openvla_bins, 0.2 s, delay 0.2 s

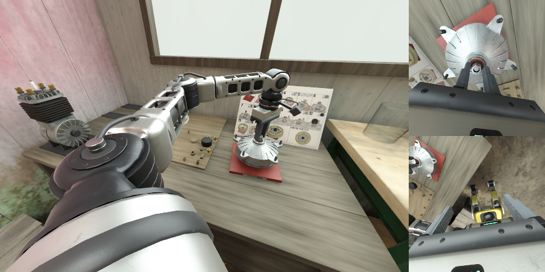R 247 -79 49, 0 82 57, 51 49 -71, 110. L 223 -3 548, 0 82 57, -82 32 -47, 27. Base. Head 60 35. Camera 451, 0 -82 -57

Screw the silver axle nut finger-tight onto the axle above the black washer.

128 128 128 128 128 128 255 128 128 128 128 59 80 63 128 128 128 128 128
